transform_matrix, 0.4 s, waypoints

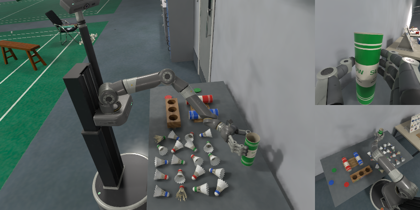R 902 -205 204, 71 -70 -5, -71 -70 -10, 64, tips 0 -45 176, 30 42 178, 0 42 178, -30 42 178. Base. Camera 580 -1068 1133, -16 79 -59, 99 12 -9
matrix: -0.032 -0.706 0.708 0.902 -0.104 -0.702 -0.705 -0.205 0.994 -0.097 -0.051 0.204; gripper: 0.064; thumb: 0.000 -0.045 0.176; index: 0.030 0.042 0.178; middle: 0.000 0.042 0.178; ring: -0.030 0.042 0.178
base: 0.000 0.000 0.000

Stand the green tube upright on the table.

matrix: -0.002 -0.624 0.782 0.913 0.004 -0.782 -0.624 -0.228 1.000 0.002 0.004 0.178; gripper: 0.050; thumb: 0.000 -0.032 0.174; index: 0.030 0.035 0.177; middle: 0.000 0.033 0.177; ring: -0.030 0.033 0.177
